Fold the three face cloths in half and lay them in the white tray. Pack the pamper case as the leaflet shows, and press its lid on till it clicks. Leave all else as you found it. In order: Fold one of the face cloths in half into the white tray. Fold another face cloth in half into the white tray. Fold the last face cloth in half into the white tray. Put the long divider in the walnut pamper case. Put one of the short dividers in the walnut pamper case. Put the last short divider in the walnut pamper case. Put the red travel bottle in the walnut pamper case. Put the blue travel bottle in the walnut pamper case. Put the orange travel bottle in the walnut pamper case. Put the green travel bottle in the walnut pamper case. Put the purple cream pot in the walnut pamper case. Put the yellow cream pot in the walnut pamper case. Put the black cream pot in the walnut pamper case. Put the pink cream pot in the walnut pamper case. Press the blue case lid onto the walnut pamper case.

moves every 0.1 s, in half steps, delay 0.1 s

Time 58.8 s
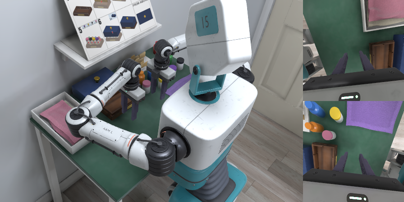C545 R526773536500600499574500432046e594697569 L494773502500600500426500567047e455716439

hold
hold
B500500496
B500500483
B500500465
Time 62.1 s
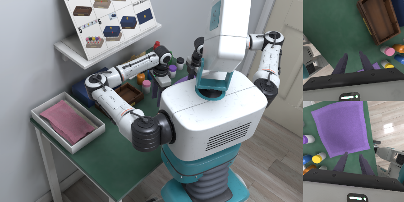C545 R569773545500600500540500409046e645698548 L526773526500600500459500591047e465716485

B500500485
B500500486
B500500486
B500500487
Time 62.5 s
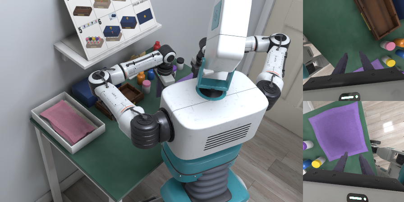C545 R574773545500600500536500407046e650698544 L530773528500600500464500593047e467716490

B500500488
B500500490
B500500491
B500500492
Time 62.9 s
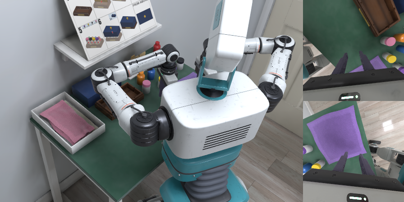C545 R578773545500600500533500406046e653698541 L534773529500600500467500594047e469716493

B500500493
B500500495
B500500497
hold
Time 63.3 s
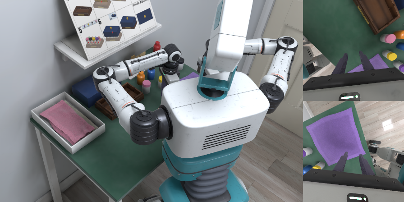C545 R580773545500600500531500405046e655698540 L535773530500600500469500595047e470716495

hold
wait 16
R509502524500494500500 L515502513500494500500
R520506550500488500500 L532506528500488500500
R530512570500484500500 L544512541500484500500
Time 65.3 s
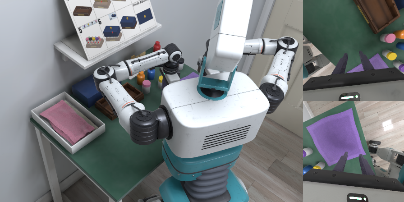C545 R581773549500600500534500406046e656698539 L538773532500600500466500594047e474716497

R536516582500480500500 L552516547500480500500
R534518583500478500500 L554518546500478500500
R531522577501478501500 L551520543501478501500
R529524569503478500500 L547522538503478500500
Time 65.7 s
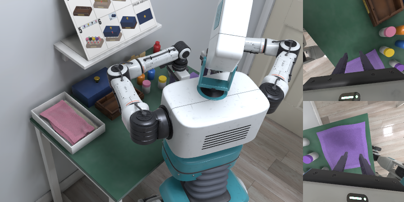C545 R589777566500600499548499412046e658701539 L549777542500600499452501588047e488717502

R526526560503478500500 L544524533501478499500
R522526553501478499500 L539528527501478499500
R521528546501478499500 L536530524503480500500
R517532536503480500500 L532532519501482501500
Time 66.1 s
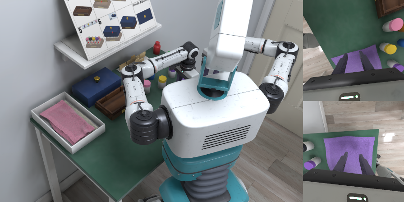C545 R594782578500600499560499420046e657703539 L557782548500600499439501579047e497719503

R515534530501484501500 L531534515500484500500
R512538524500486500500 L527538508501486499500
R509540519500488500500e493508504 L521540505501488499500
R505536509 L511534503e516510499
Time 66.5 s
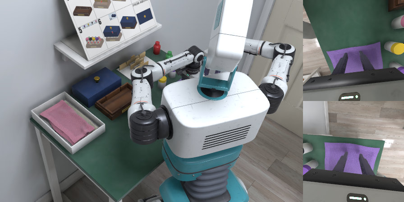C545 R598791585500600499571499430046e655707540 L565791551500600500429500570047e508723503

R501526501503498500500 L504526502500498500500
R500520500 L500518500
R500516500500500500500 L500516500
R500508500 L500510500
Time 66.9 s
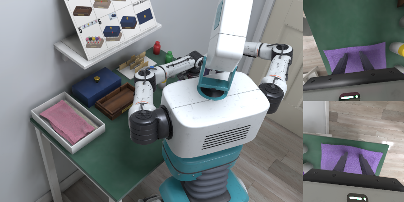C545 R598796586500600500573500431046e654708541 L566796552500600500427500569047e509724503

R500506500 L500506500
hold
hold
R500506500500500500490 L500504500500500500490
R500506500500500500490 L500504500500500500490
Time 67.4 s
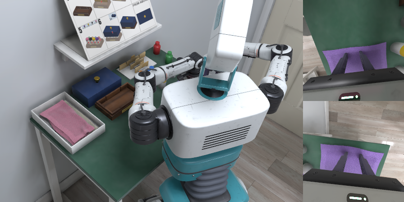C545 R598797586500600500573500431046e654708541 L566797552500600500427500569047e509725503

R500506500500500500490 L500504500500500500490
hold
R501506499500500500503
hold
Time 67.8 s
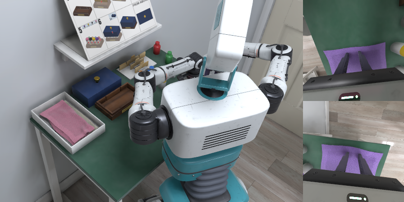C545 R598797586500600501573501431039e654708541 L566797552500600500427500569038e509725503

hold
R501506499499500499490 L500504500500500500493
R501506499499500499490
R501506499497500500490
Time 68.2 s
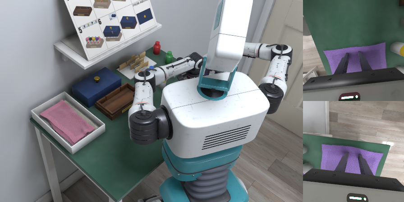C545 R598797586500600501573500432039e654708541 L566797552500600500427500569038e509725503

hold
R501506499500500500503
hold
hold
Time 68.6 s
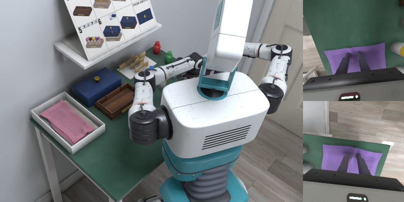C545 R598797586500600500573500432030e654708541 L566797552500600500427500569032e509725503

hold
R501506499499500499494 L499504501500500500492
hold
R501506499500500500490
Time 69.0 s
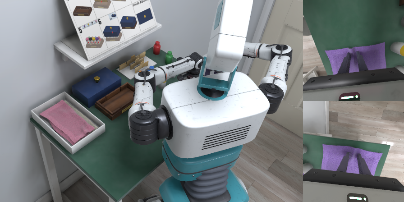C545 R598797586500600500573500432031e654708541 L566797552500600500428500569024e509725503

hold
R501506499500502500503
R501506499499502499494 L497504500500500500492
hold
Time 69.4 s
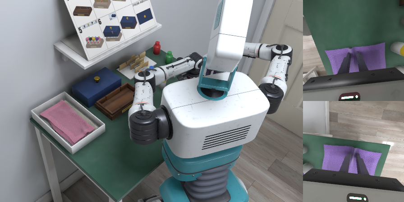C545 R598797586500600501573500431023e654708541 L566797552500600501428500569017e509725503

hold
hold
R503506500499500501492 L497504500499500501493
hold
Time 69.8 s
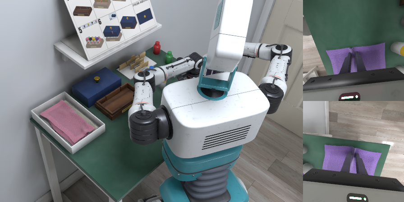C545 R598797586500600500573500431010e654708541 L566797552500600500428500569011e509725503

hold
hold
R503506500500500497495 L497504503500500500495
R503506500500500497495 L497504503500500500495
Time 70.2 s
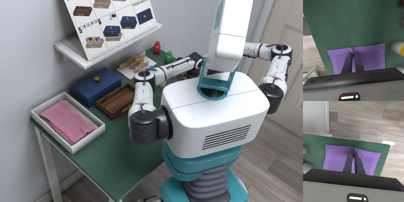C545 R598797586500600500573500431005e654708541 L566797552500600500428500569005e509725503

R503506500500500500500
hold
hold
R503506500499500499490 L496504501501500501490
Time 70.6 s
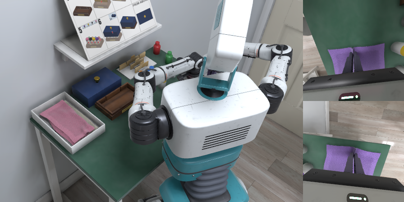C545 R598797586499600500573501431005e654708541 L566797552501600500428500569005e509725503

hold
hold
L496504501499498501500
hold
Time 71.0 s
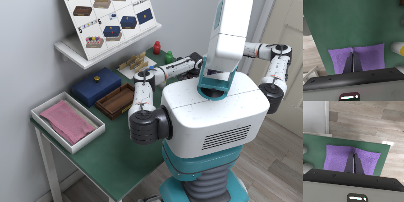C545 R598797586500600500573500431005e654708541 L566797552500600500427500569004e509725503

hold
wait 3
R503494500 L497492503
R501480499 L497480503
R501464499 L500464500
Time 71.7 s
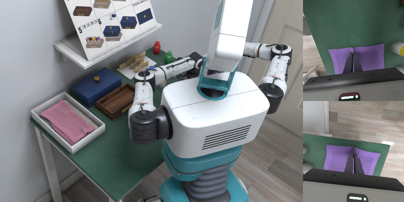C545 R598796586500600500573500432004e654707541 L566795552500600500427500568004e509724503

R500452500 L500452500
R500448500 L500448500
R499446499 L500448500
R499446499 L500446500500502500500
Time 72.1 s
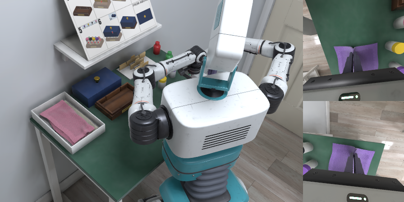C545 R598785586500600500573500431004e656703540 L566785552500600500427500568004e508719504

R499444499500502500500 L499444499
R497440494500504500500 L496440496500504500500e490464504
R495436489500506500500 L490436493500506500500
R492436480500508500500 L485436487499508501500
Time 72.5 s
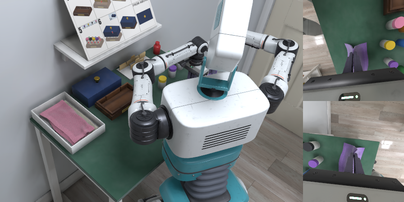C545 R597772585500600500571500430004e657698539 L565772551500600501429499570004e506711505

R490438474500508500500 L481438485497508500500
R488446473500508500500 L478448482500508500500e470464500
R488458470499510499500e503492497 L475458482500510500500e465462497
R484468466497518500500e502484496 L472468482499518501500e465474497
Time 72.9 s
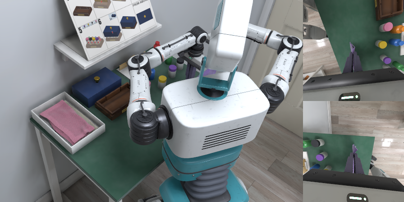C545 R595759579500600501567501426004e658695538 L561759548500600501433499575004e499704505

R483478461499524501500 L471476481497524500500e468486495
R480480455500528500500 L467482479499526499500e461492493
R478482450500528500500 L461482479500528500500e455484490
R474482443500528500500 L457482477500528500500e448476486
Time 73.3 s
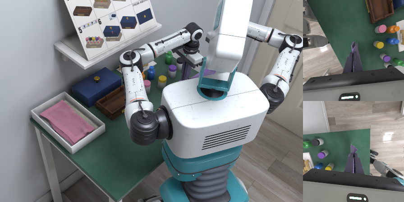C545 R592754571500600500554500416004e659692537 L555754544500600500445500584004e493702504

R472486435497528500500 L454484474499528501500e450484484
R468488431497528500500 L448488474499528501500e447496481
R467490427500528500500 L447492473499528501500e447488478
R467492427500526500500 L447494473500524500500e446476474
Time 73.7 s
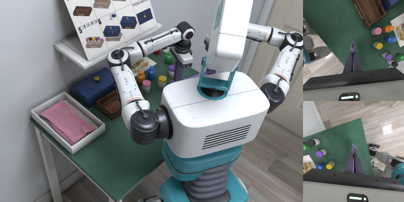C545 R585751555500600500533500406004e657688537 L543751538500600500467500594004e478698499

R470494432499522501500 L451494474500522500500e447484473
R475498447499518501500 L460496480497518500500e461494479
R481500463497514500500 L472500488499512501500e478502488
R491500478 L486500494499506501500
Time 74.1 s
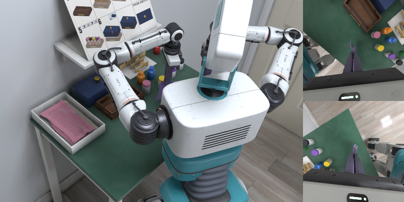C545 R578750542500600500518500402004e653686538 L533750533500600500481500598004e469696494

R497500494500502500500
R500500500 L500500500500502500500
hold
hold
